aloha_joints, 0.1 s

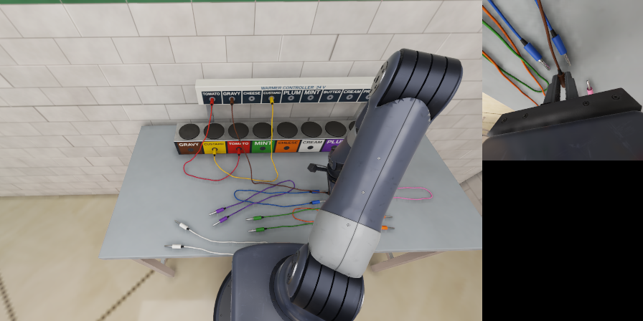R joints 25 52 105 -28 21 98, 392 -195 815, -2 -18 -98, 99 -12 0, 12. Torso joints 556. Base. Head 0 55. Camera 14 153 1571, 57 0 -82, 0 -100 0
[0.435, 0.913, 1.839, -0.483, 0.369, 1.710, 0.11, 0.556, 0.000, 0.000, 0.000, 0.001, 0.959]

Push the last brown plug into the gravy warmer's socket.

[0.338, 0.817, 1.889, -0.755, 0.474, 2.041, 0.00, 0.557, 0.000, 0.000, 0.000, 0.002, 0.959]
